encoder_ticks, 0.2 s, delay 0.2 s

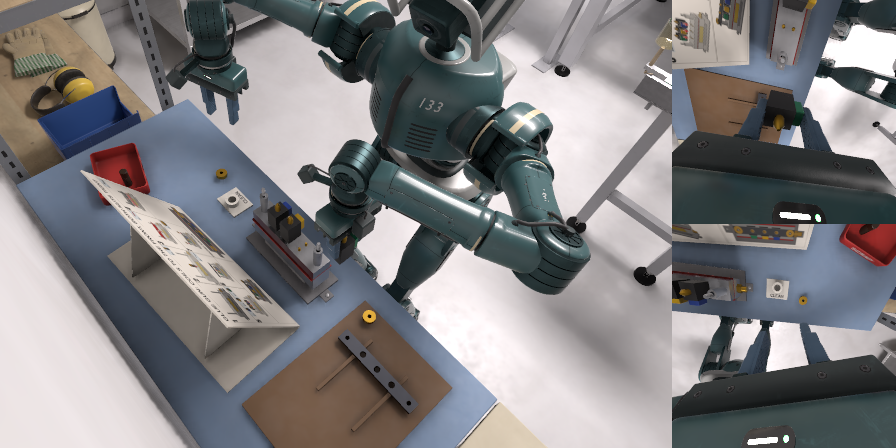R joints 115 53 -87 107 -69 107 -142, 404 -233 269, 1 0 -100, 34 -94 1, 44. L joints 116 39 -94 107 -67 97 -21, 404 139 233, 0 1 -100, -100 0 0, 46. Torso joints 369. Base. Camera 759 438 984, -41 -38 -83, -74 67 6
3361,2648,1055,3262,1268,3263,430,44,3363,2487,982,3264,1282,3149,1809,46,369,0,0,2048

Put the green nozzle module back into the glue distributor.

3361,2647,1055,3261,1268,3263,430,44,3341,2318,969,3181,1274,3091,1881,40,368,0,0,2048
